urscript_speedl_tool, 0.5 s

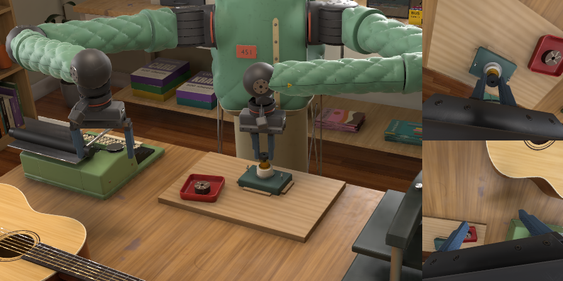R -299 717 1327, 0 100 0, -99 0 15, 110. L 75 840 1487, 0 100 0, -96 0 29, 26. Camera 949, -4 47 88, 100 7 0

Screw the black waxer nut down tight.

speedl(in_tool([0.000, 0.000, 0.000, 0.00, 0.00, 0.00]), a=5) # right
rq_move(0) # right
speedl(in_tool([0.000, 0.001, 0.000, 0.00, 0.01, 2.09]), a=5) # left
rq_move(254) # left
